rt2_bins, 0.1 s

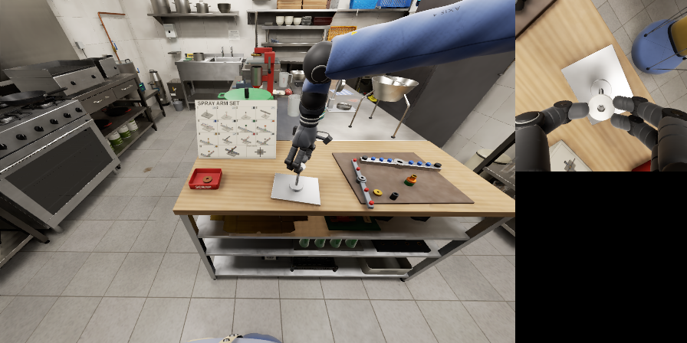R 685 -96 984, -1 0 -100, -84 55 1, 33, tips 0 -29 159, 15 26 160, -15 26 160. Base. Camera 140 5 1409, 75 9 -65, 12 -99 0

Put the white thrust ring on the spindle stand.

0 128 128 120 128 128 128 225 128 128 128 128 128 128 128 128 128 128 128 128
